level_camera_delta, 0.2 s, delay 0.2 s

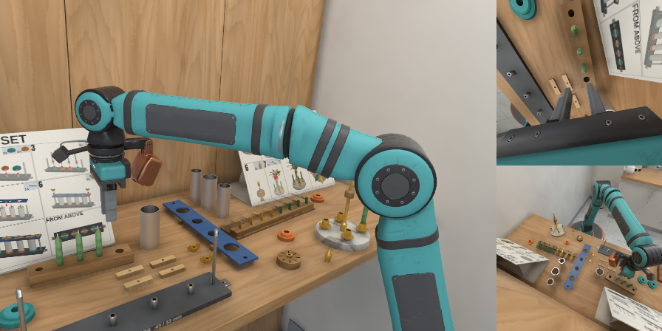R -269 380 743, 1 100 0, -54 0 84, 29. Camera 517, 3 32 95, 100 -8 0

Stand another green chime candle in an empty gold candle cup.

R439514479500489500500
